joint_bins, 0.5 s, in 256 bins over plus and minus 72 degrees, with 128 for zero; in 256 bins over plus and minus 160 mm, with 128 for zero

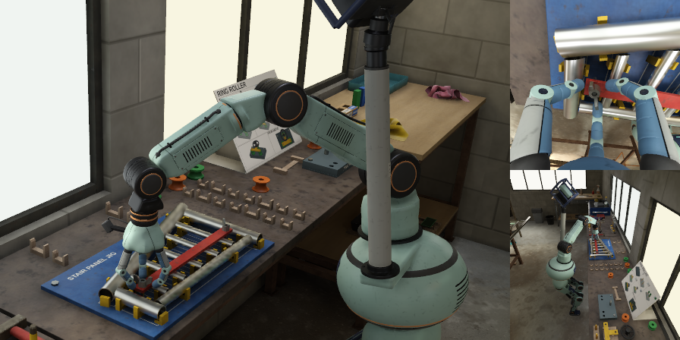R joints -56 48 67 -9 60 170, 332 527 887, 1 1 -100, -33 -94 -1, 39, tips 0 -27 146, 22 14 146, -23 19 146. Torso joints 239. Base. Camera -490 1555 1707, 44 -81 -38, -86 -50 7

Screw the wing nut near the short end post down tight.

128 128 128 128 128 128 72 128 128 129 128 128 128 133 126 128 128 128 128 128
